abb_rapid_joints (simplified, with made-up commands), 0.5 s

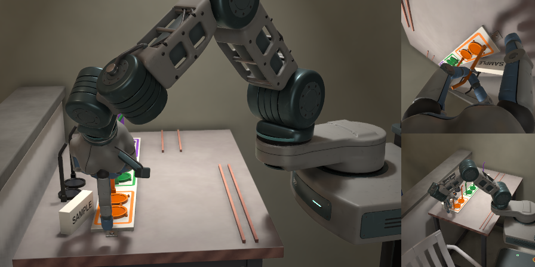R joints -10 -21 36 98 68 54 -18, 568 -12 114, -7 -67 -74, 99 -10 0, 2, tips 0 -10 156, 104 0 153, 0 11 157, -104 0 152. Torso joints 546. Base. Camera 606 937 494, -22 -93 -31, -97 23 0
MoveAbsJ [-9.5,-21.1,35.9,98.2,67.5,54.2,-17.8], v10, fine, tool0;
g_MoveTo 1.7;
Set_thumb [0.0,-9.5,156.2];
Set_index [103.6,0.0,152.8];
Set_middle [0.0,11.1,157.1];
Set_ring [-104.4,0.0,152.5];
Set_torso [545.8];
Set_base [0.0,0.0,0.0];

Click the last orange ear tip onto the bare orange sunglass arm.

MoveAbsJ [-9.3,-21.2,36.7,98.6,65.9,53.7,-15.9], v20, fine, tool0;
g_MoveTo 0.0;
Set_thumb [0.0,9.1,144.2];
Set_index [97.3,0.0,155.9];
Set_middle [0.0,-18.5,136.3];
Set_ring [-97.8,0.0,155.6];
Set_base [-0.1,0.0,0.0];
